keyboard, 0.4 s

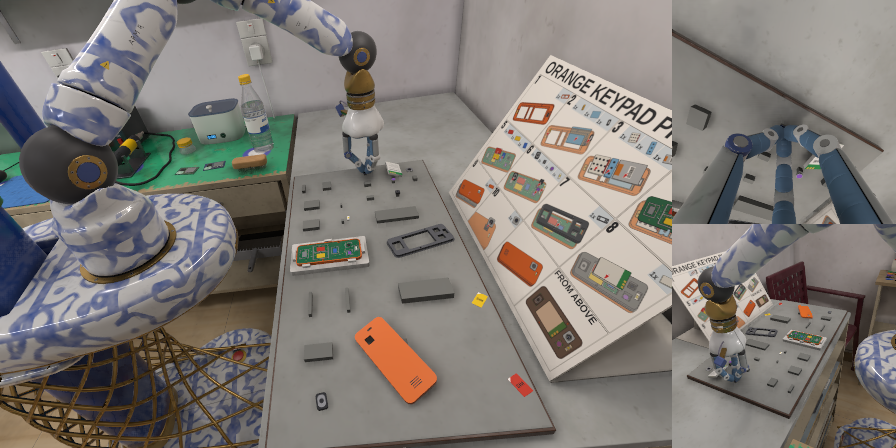R 21 416 720, 0 100 0, 100 0 3, 0, tips 0 -8 147, 6 4 148, -7 4 148. Base. Camera 453, -8 63 77, 99 12 0

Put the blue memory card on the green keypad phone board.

> r5
